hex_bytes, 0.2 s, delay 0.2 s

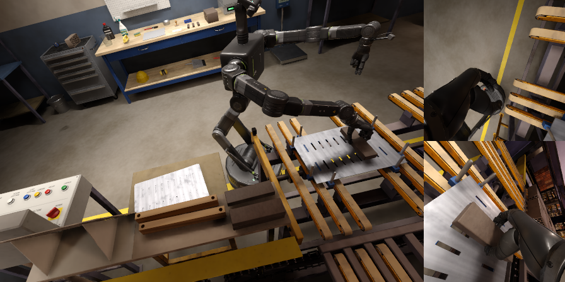R 567 861 730, 3 97 -26, 99 0 14, 53, tips 15 13 124, 24 81 125, 6 81 125, -10 43 56, -22 42 51. L 738 755 1161, -34 76 -56, -34 -65 -68, 28, tips 15 -26 124, 24 -68 125, 6 -68 125, -10 -40 66, -21 -39 59. Base. Camera 1065, -13 70 70, 98 18 0

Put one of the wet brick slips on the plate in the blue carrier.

8327F485781D7E48079A1800800800800800800800800800800800800800800800800800800800800800B54800800800800800800800800800800800800800800800800800800
